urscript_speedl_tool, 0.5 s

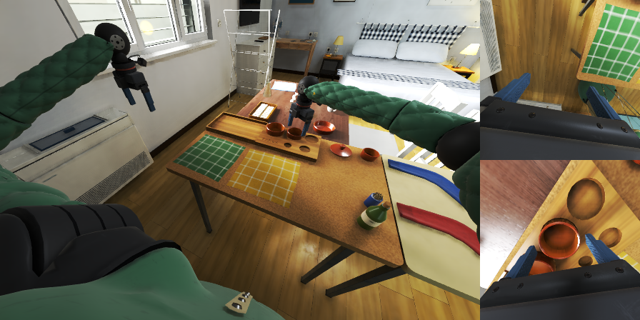R 295 460 713, 0 100 -1, 44 0 -90, 95. L -397 287 621, 0 100 0, 88 0 -48, 110. Base. Camera 527, 0 69 72, 100 0 0

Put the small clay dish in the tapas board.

speedl(in_tool([0.097, 0.119, -0.054, 0.00, 0.00, 0.00]), a=5) # right
rq_move(50) # right
speedl(in_tool([0.000, 0.001, -0.001, 0.00, 0.00, 0.00]), a=5) # left
rq_move(0) # left
set_base([0.000, 0.000, 0.000])
